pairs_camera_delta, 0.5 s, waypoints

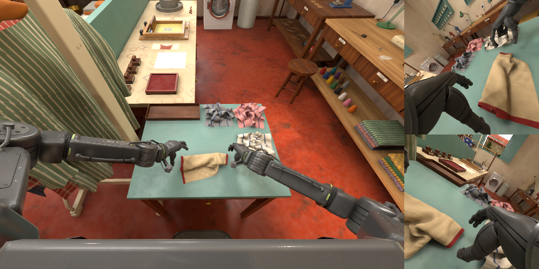R 137 101 729, -25 50 83, -3 -86 51, 55, tips 13 6 104, 20 73 105, 6 73 105, -8 34 55, -18 33 50. L -100 95 697, 11 55 83, -55 73 -41, 81, tips 12 8 104, 20 -86 105, 6 -87 105, -8 -33 55, -18 -33 50. Base. Head 0 54. Camera 1499, 0 -58 -82

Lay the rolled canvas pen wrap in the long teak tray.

R: position x=-33 y=-3 z=-8 rotation rx=-4.5 ry=+0.3 rz=+5.2 grip=+23 thumb thumb_x=+0 thumb_y=-12 thumb_z=+0 index index_x=+0 index_y=+10 index_z=+0 middle middle_x=+0 middle_y=+11 middle_z=+0 ring ring_x=+0 ring_y=+0 ring_z=+0 little little_x=+0 little_y=+0 little_z=+0 | L: position x=+42 y=+15 z=+18 rotation rx=-5.6 ry=-19.6 rz=-29.6 thumb thumb_x=+0 thumb_y=+1 thumb_z=+0 index index_x=+0 index_y=-3 index_z=-1 middle middle_x=+0 middle_y=-3 middle_z=+0 ring ring_x=+0 ring_y=+0 ring_z=+0 little little_x=+0 little_y=+0 little_z=+0 | base forward=+0 left=+0 turn_left=+0.0 | head pan=+0.1 tilt=+0.0
